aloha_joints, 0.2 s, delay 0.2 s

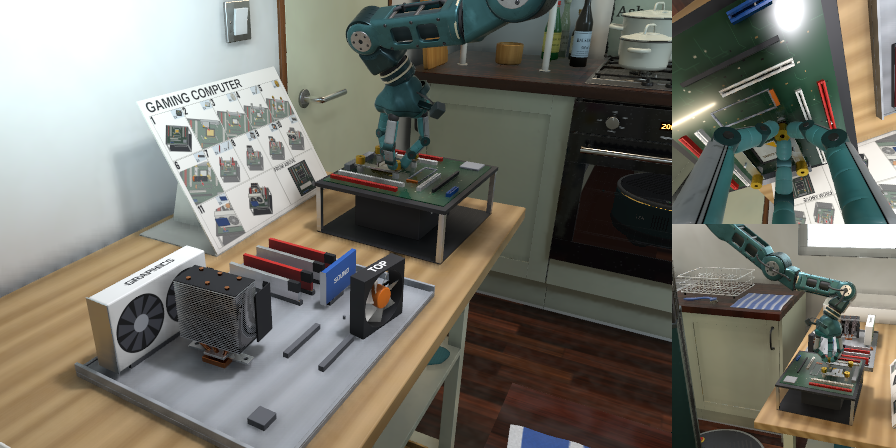R joints 34 47 34 -24 -109 -40, 465 -306 143, 6 -3 -100, 99 8 6, 11, tips 0 -16 152, 11 6 152, -11 7 152. Torso joints 824. Base. Camera 583 758 488, 0 -91 -41, -100 1 0
[0.586, 0.822, 0.600, -0.427, -1.899, -0.693, 0.07, 0.000, -0.016, 0.152, 0.011, 0.006, 0.152, -0.011, 0.007, 0.152, 0.824, 0.000, 0.000, 0.000]

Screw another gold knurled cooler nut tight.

[0.744, 0.821, 0.613, 0.151, -2.005, 0.013, 0.00, 0.000, -0.001, 0.145, -0.006, -0.004, 0.141, 0.005, -0.004, 0.141, 0.824, 0.000, 0.000, 0.000]
